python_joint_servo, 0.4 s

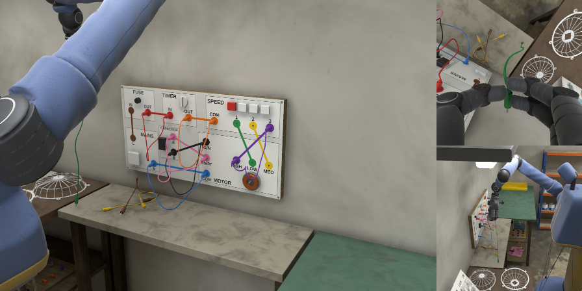R joints 123 1 -96 92 -79 23 64, 692 244 1248, 17 7 -98, -49 87 -2, 0, tips 0 -14 159, 15 5 160, -15 13 160. Torso joints 700. Base. Camera -398 -933 1526, 83 48 -29, 50 -87 -1
arm.servo_j([2.154, 0.015, -1.678, 1.608, -1.376, 0.404, 1.114])
arm.gripper.move(0.000)
arm.move_thumb(0.000, -0.014, 0.159)
arm.move_index(0.015, 0.005, 0.160)
arm.move_middle(-0.015, 0.013, 0.160)
torso.move(0.700)
base.move(0.000, 0.000, 0.000)

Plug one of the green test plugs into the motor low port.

arm.servo_j([2.320, -0.041, -1.795, 1.548, -1.329, 0.532, 1.446])
arm.move_thumb(0.000, -0.001, 0.151)
arm.move_index(0.015, -0.005, 0.154)
arm.move_middle(-0.015, 0.001, 0.155)
torso.move(0.698)
